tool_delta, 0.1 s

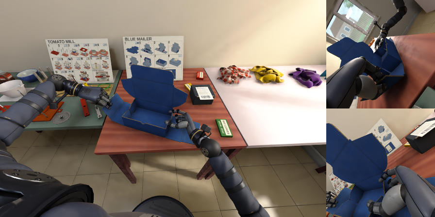R 31 456 369, -94 16 31, 31 -4 95, 35, tips 25 13 123, 19 82 126, 6 45 62, -10 42 56, -22 41 51. L -285 442 434, 41 89 20, -89 35 28, 0, tips 15 -39 123, 23 -52 125, 5 -52 125, -10 -41 57, -21 -40 53. Base. Camera 523, 0 73 69, 100 0 0

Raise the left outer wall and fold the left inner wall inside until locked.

R487500504501498502485t491504500i497496499m500500500r500499500l500500500 L494468486485500505500t502482492i498510496m500509495r499499499l500499499 B500500500
